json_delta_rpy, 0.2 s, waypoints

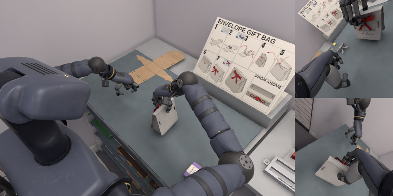R 493 71 942, 0 0 -100, -3 100 0, 37, tips 16 20 124, 21 73 126, 4 70 125, -13 70 122, -28 69 109. L 478 283 901, 0 -1 -100, -85 53 0, 20, tips 17 -23 106, 17 -71 108, 7 -44 74, -10 -40 66, -21 -39 59. Base. Camera 32 -340 1652, 47 51 -72, 68 -73 -7

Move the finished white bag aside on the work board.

{"right": {"position": {"x": 28.5, "y": -35.4, "z": 5.2}, "rotation": {"roll": 0.0, "pitch": -0.1, "yaw": -3.9}, "grip": 0.23, "thumb": {"thumb_x": 0.3, "thumb_y": 10.6, "thumb_z": -1.9}, "index": {"index_x": 0.4, "index_y": -8.5, "index_z": -1.6}, "middle": {"middle_x": 0.0, "middle_y": -0.8, "middle_z": -0.3}, "ring": {"ring_x": 0.1, "ring_y": -1.7, "ring_z": -0.5}, "little": {"little_x": 0.0, "little_y": 0.2, "little_z": 0.0}}, "left": {"position": {"x": -0.3, "y": -0.2, "z": 0.2}, "thumb": {"thumb_x": 0.1, "thumb_y": 0.2, "thumb_z": 0.0}, "index": {"index_x": 0.0, "index_y": -0.1, "index_z": 0.0}, "middle": {"middle_x": 0.0, "middle_y": 0.0, "middle_z": 0.1}, "ring": {"ring_x": -0.1, "ring_y": -0.2, "ring_z": -0.5}, "little": {"little_x": 0.3, "little_y": 0.0, "little_z": 0.0}}}
